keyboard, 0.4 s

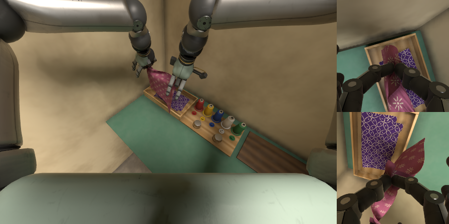R 48 374 423, -12 96 26, -39 19 -90, 0, tips 0 -10 144, 23 77 145, 0 5 144, -23 77 145. L -116 383 571, -6 85 53, 88 -20 43, 0, tips 0 11 143, 23 -78 145, 0 -4 145, -23 -78 145. Base. Head 0 56. Camera 1459, 0 83 56, 100 0 0

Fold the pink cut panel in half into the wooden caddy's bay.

R> d6 r12 w7 i1 e2 L> d6 r10 w7 i1 e4 j2
